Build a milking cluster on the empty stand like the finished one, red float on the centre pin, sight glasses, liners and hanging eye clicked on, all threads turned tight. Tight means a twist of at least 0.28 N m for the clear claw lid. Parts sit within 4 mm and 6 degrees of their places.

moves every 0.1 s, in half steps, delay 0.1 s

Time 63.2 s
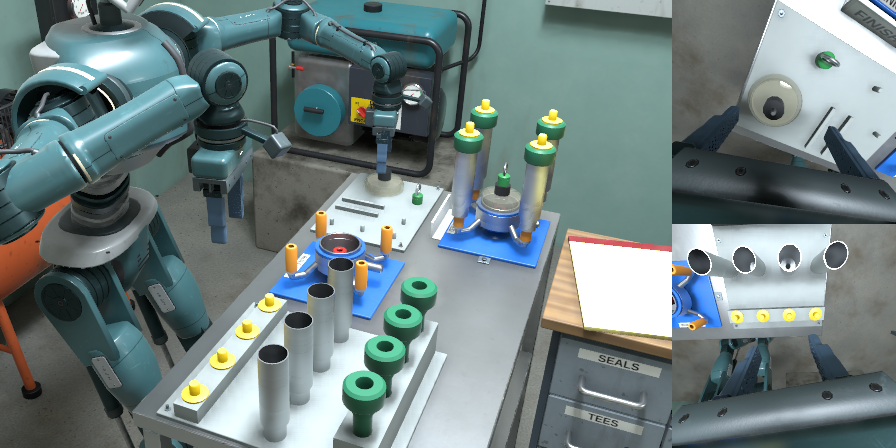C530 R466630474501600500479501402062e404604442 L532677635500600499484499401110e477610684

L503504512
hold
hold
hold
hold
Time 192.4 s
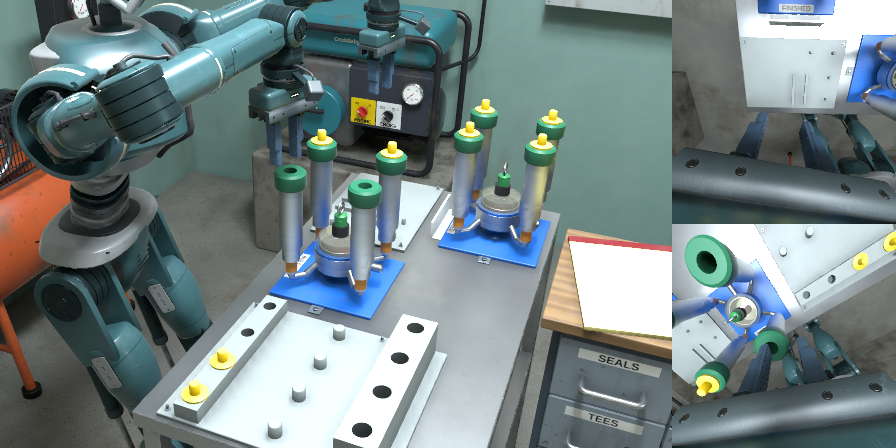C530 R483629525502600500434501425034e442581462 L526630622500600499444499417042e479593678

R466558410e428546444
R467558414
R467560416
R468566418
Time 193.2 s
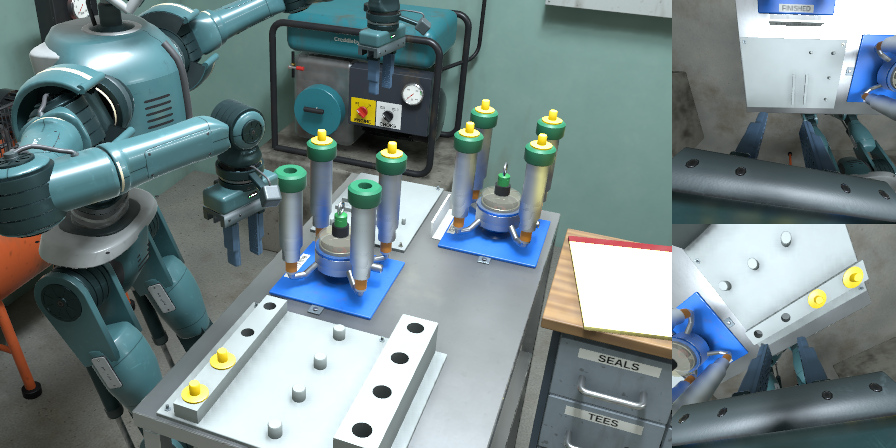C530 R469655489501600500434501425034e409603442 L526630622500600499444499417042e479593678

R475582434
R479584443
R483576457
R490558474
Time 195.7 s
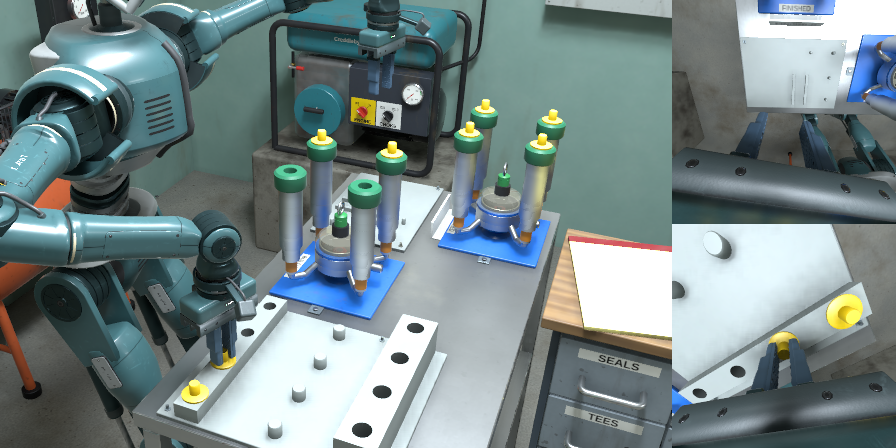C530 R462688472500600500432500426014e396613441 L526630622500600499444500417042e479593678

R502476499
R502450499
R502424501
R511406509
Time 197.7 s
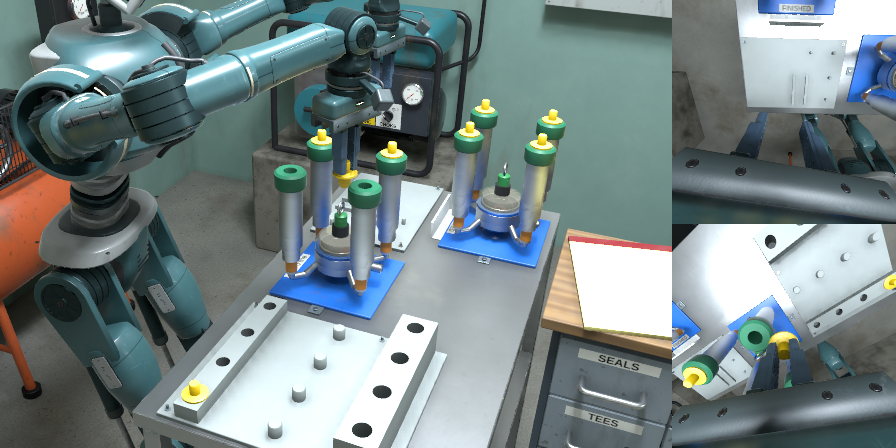C530 R509624515500600500432500427014e449583468 L526630622500600499444500417042e479593678

R536504531
R519510515
R506508505502500499500
hold
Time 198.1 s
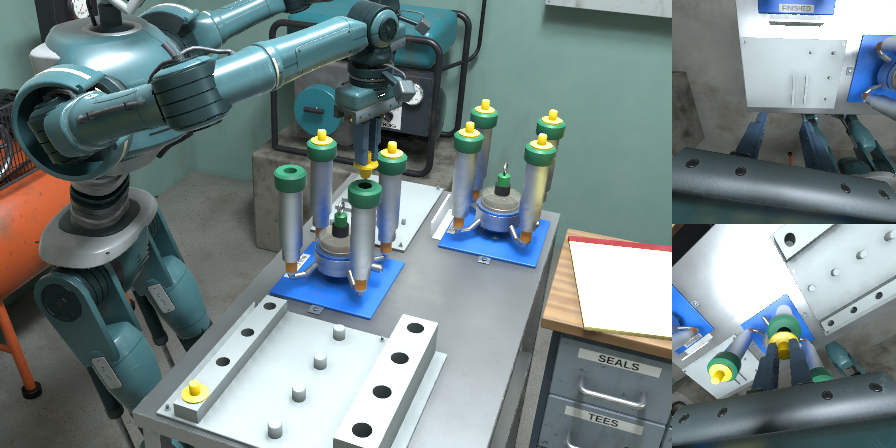C530 R516625521500600500432500427014e457582477 L526631622500600499444500417042e479593678

hold
hold
R499508498
R501518498
R501524498
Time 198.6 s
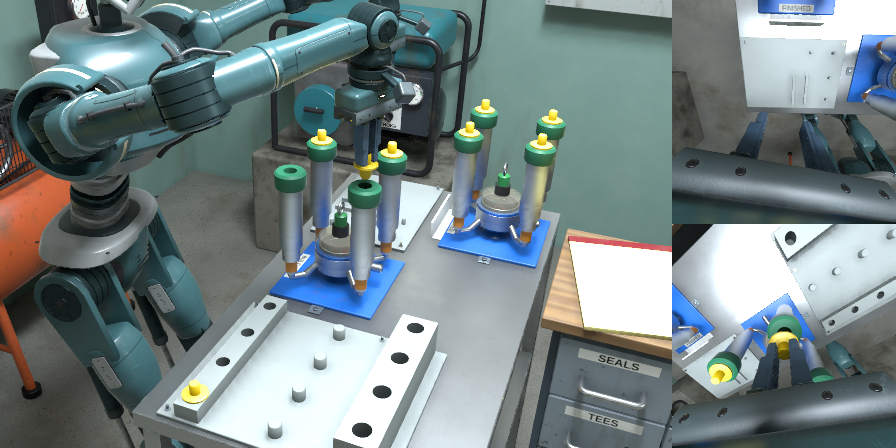C530 R516625521501600500432501427014e457583476 L526630622500600499444500417042e479593678

R500526500
R500528500
R499528498e498504494
R499532498500500500500
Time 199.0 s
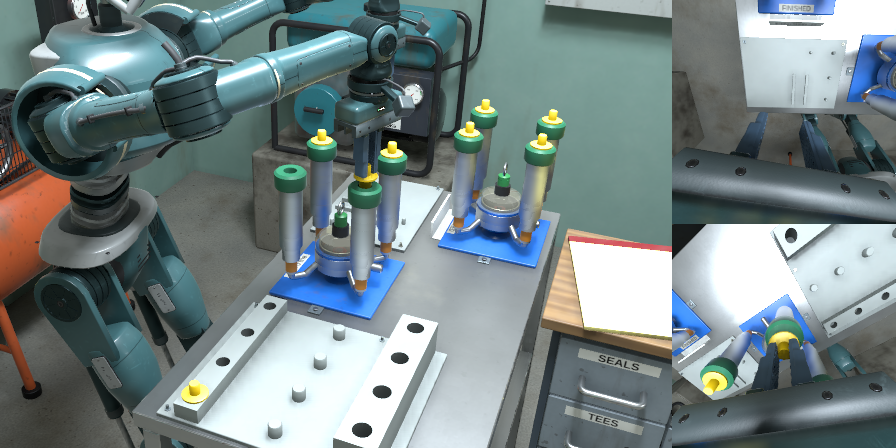C530 R516630521500600500432501427014e457585475 L526631622500600499444500417042e479593678

R499540498
R499544498
R500540500
R500532500
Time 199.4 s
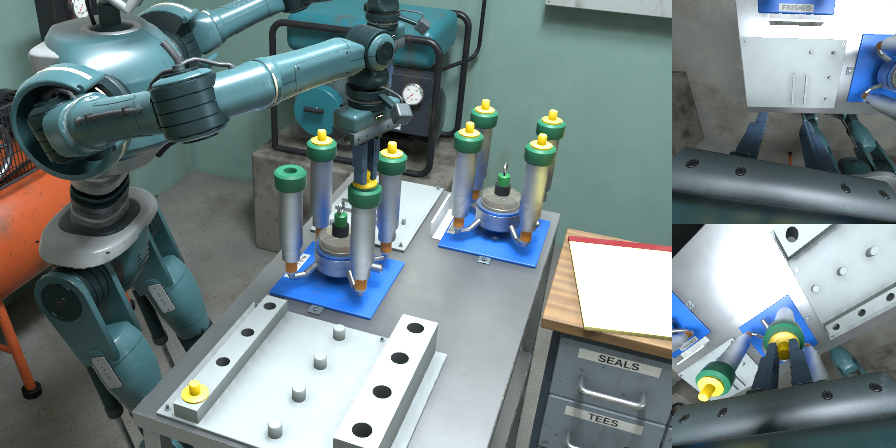C530 R516634521502600501432502427014e457585474 L526631622501600499444500417042e479593678

R502528499
R501516498
R501504498
R500502500
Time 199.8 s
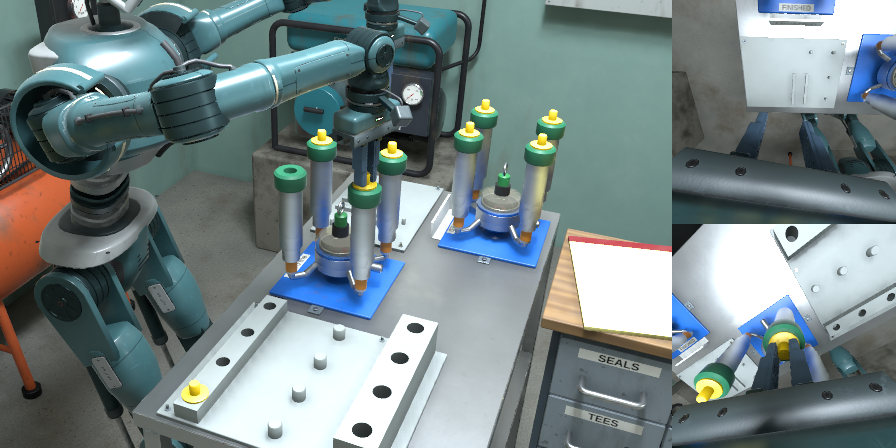C530 R516634521502600500432501427014e457586475 L526630622501600499444500417042e479593678

R500502500
hold
hold
hold
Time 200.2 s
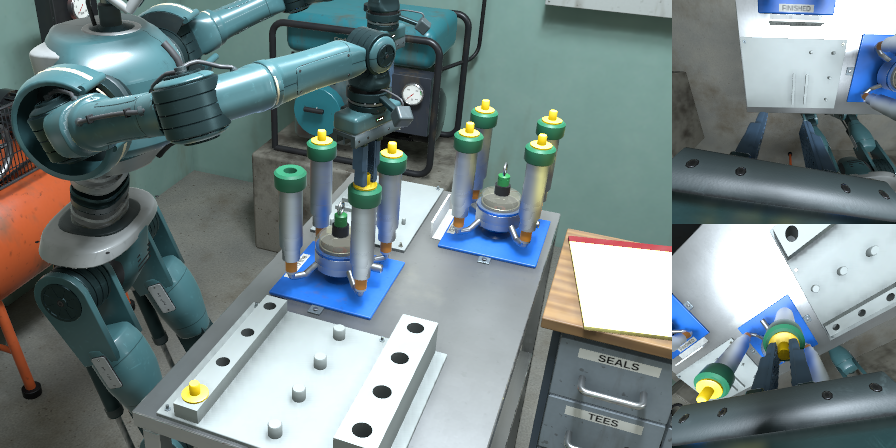C530 R516634521501600500432501427014e457586475 L526630622500600499444500417042e479593678

R500502500500500500520
hold
R500500500
hold
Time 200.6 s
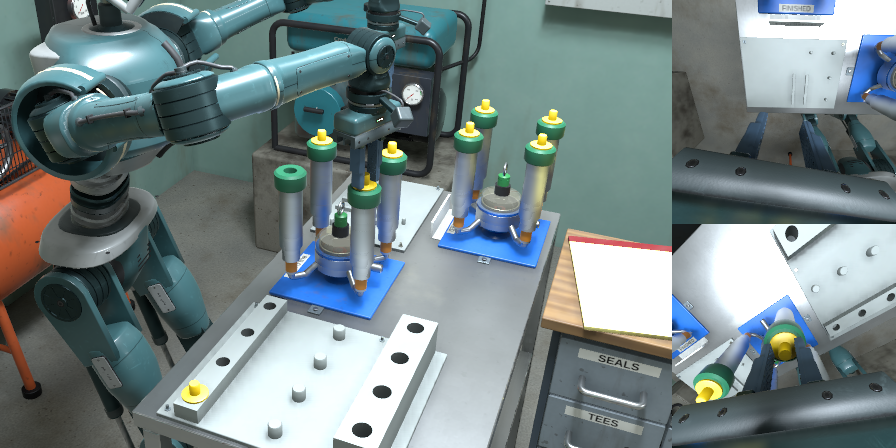C530 R516634521501600500432501427032e457586474 L526630622500600499444500417042e479592678

hold
hold
R500492500
R500476500
R496462495
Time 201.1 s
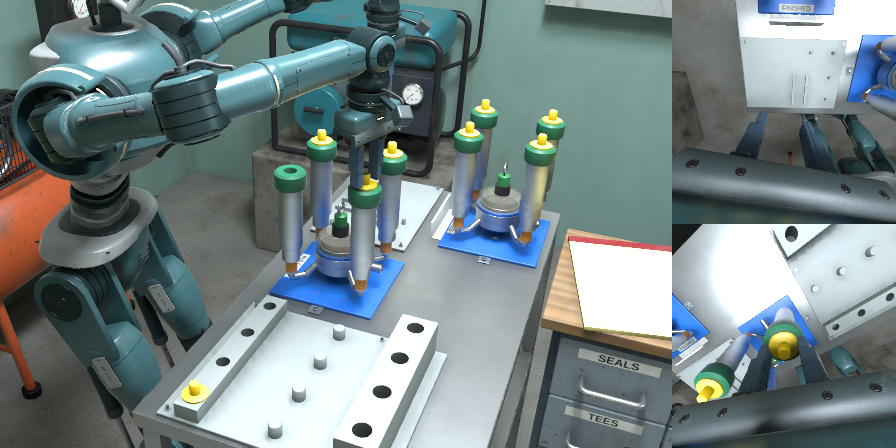C530 R516633521501600500432501427034e457585475 L526630622500600499444500417042e479592678

R488456487
R472468469
R451490447
R438516430
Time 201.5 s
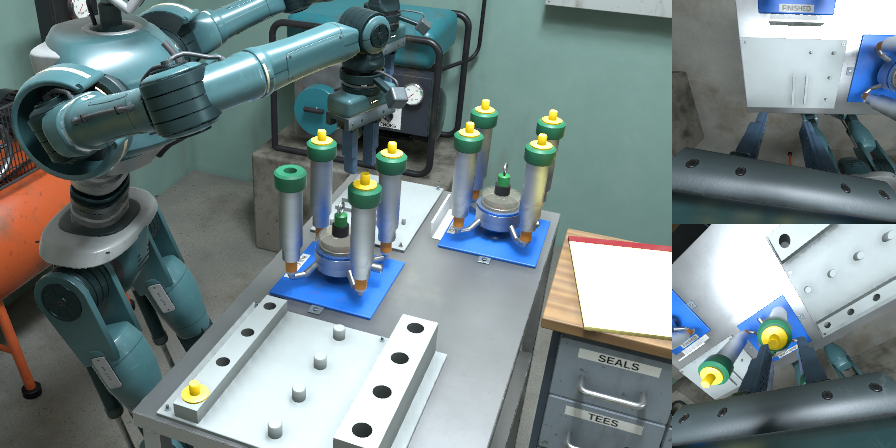C530 R512626517501600500432501427034e454583473 L526631622500600499444499417042e479592678

R430532424e431520428
R430542424e426524432
R431548428
R434552430499502502500
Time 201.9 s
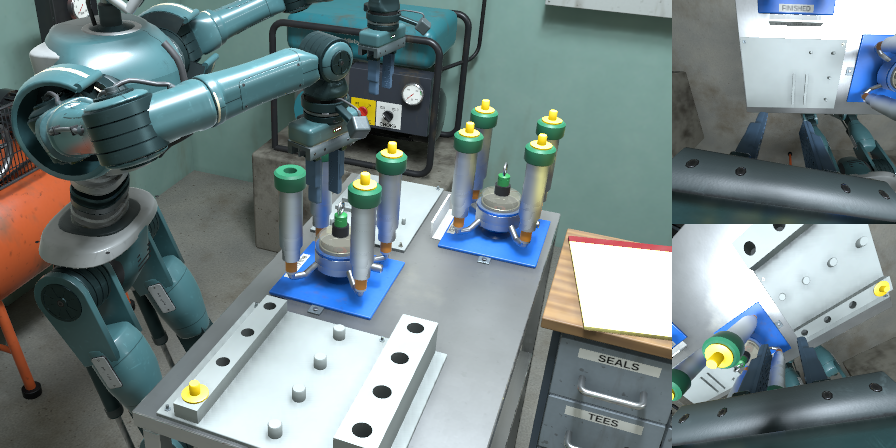C530 R498633501502600501432502427034e440587458 L526630622500600499444499417042e479593678

R436556429
R436556429
R434558432
R437558433
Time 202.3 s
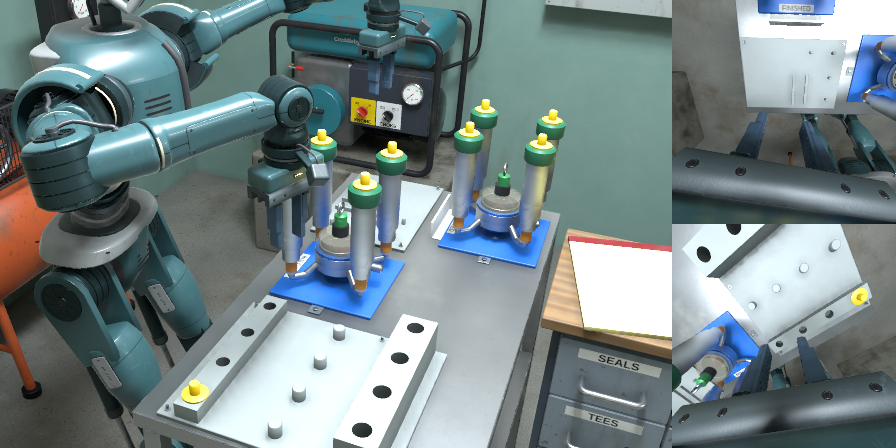C530 R485644486501600500431501428034e423595447 L526631622500600499444499417042e479593678

R439560432
R439562432
R439562434
R439564434
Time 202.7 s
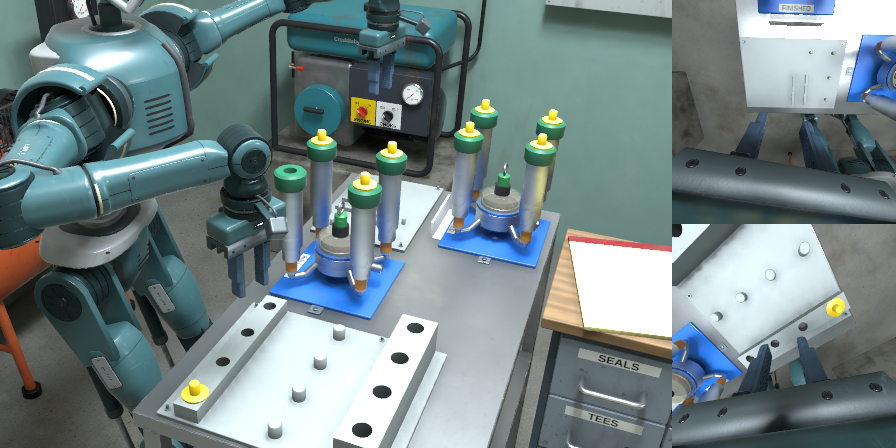C530 R473655474501600500431501428034e405605442 L526630622500600499444499417042e479593678

R440566436
R442570438
R445570441
R458562454
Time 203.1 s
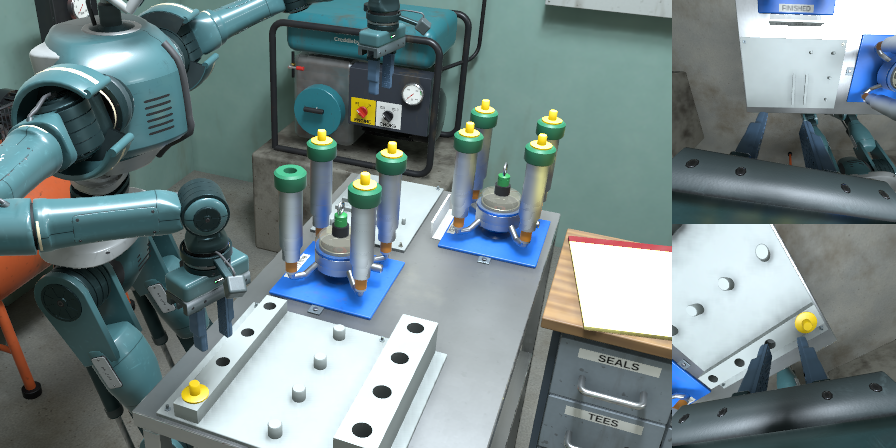C530 R461670461501600500431500428034e388613442 L526630622500600499444499417042e479593678

R473548470
R487530485e485510506
hold
hold
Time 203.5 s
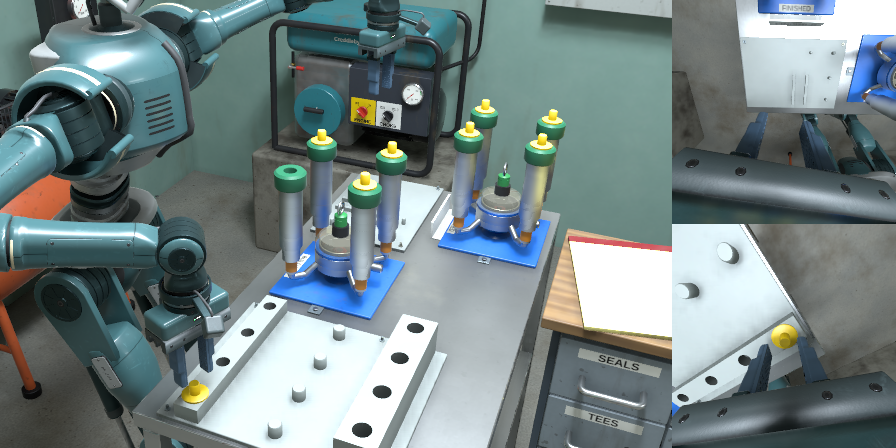C530 R454680454500600500431500428034e380615444 L526631622500600499444500417042e479592678

R500500500
hold
R500508500
R500520500
R500530500
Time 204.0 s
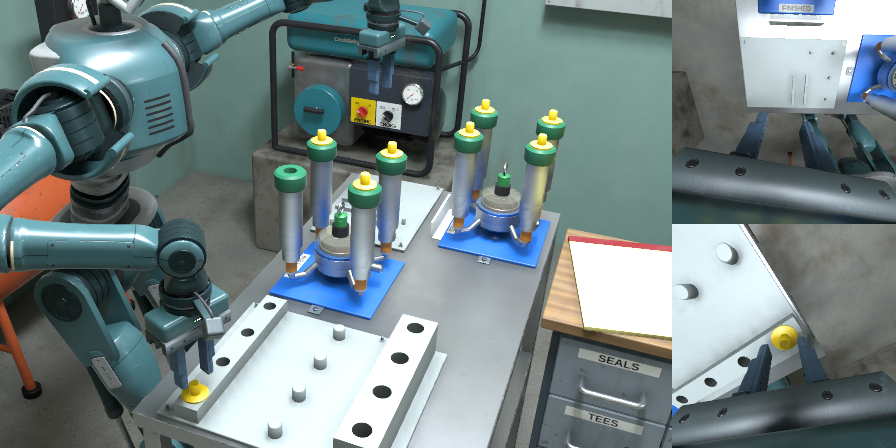C530 R454681454500600500431500428034e380616444 L526630622500600499444500417042e479592678

R501534502
R500528500
hold
R500502500
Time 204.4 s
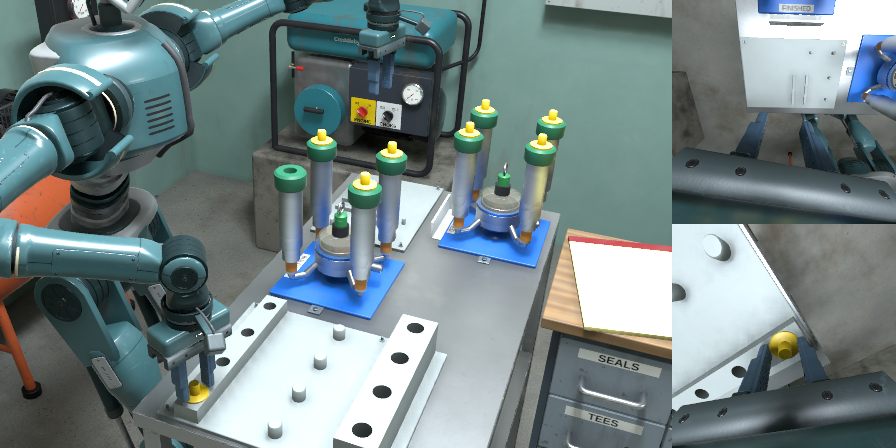C530 R454687454500600500431500428034e381615443 L526631622500600499444500417042e479592678

hold
hold
R500500500500500500466
hold
hold
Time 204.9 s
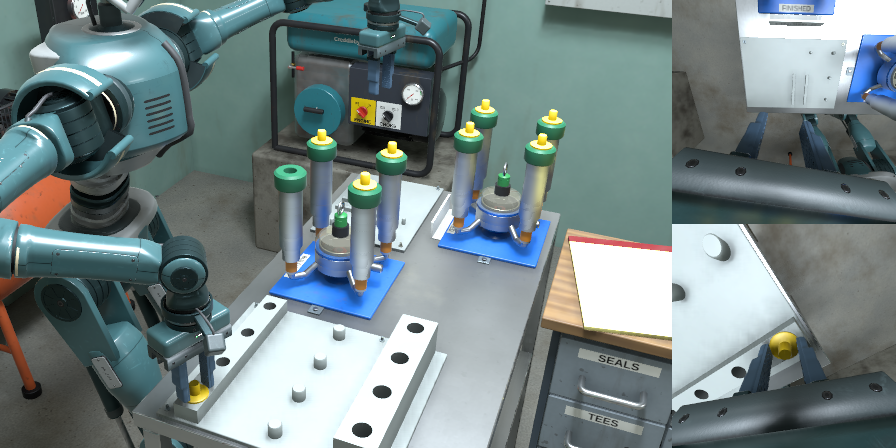C530 R454687454500600500431500428028e381615443 L526630622500600499444500417042e479592678

hold
hold
hold
R500492500
